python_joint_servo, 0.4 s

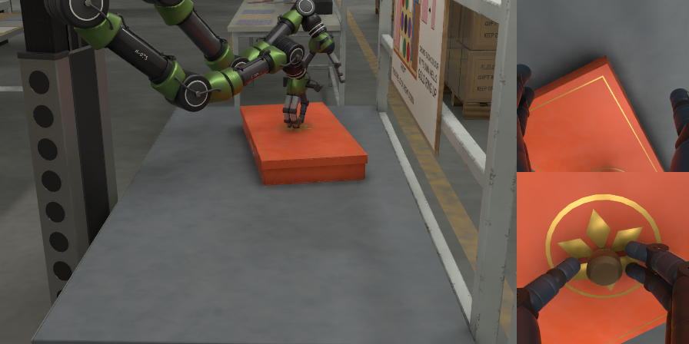R joints -54 42 65 17 -72 154, 453 349 895, -1 -2 -100, -18 -98 2, 42, tips 0 -30 145, 12 29 146, -12 29 147. L joints 57 35 90 36 -102 131, 449 677 961, 0 0 -100, 99 -13 0, 126, tips 0 75 145, 12 -74 147, -12 -74 147. Torso joints 567. Base. Camera 1006 -1650 1480, -30 89 -34, 95 32 -2
right.servo_j([-0.946, 0.735, 1.136, 0.300, -1.254, 2.695])
right.gripper.move(0.042)
right.move_thumb(0.000, -0.030, 0.145)
right.move_index(0.012, 0.029, 0.146)
right.move_middle(-0.012, 0.029, 0.147)
left.servo_j([1.000, 0.610, 1.565, 0.635, -1.780, 2.278])
left.gripper.move(0.126)
left.move_thumb(0.000, 0.075, 0.145)
left.move_index(0.012, -0.074, 0.147)
left.move_middle(-0.012, -0.074, 0.147)
torso.move(0.567)
base.move(0.000, 0.000, 0.000)

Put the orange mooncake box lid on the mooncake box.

right.servo_j([-0.946, 0.738, 1.137, 0.299, -1.258, 2.697])
right.gripper.move(0.051)
right.move_thumb(0.000, -0.035, 0.145)
right.move_index(0.012, 0.033, 0.146)
right.move_middle(-0.012, 0.034, 0.147)
left.move_middle(-0.012, -0.073, 0.147)
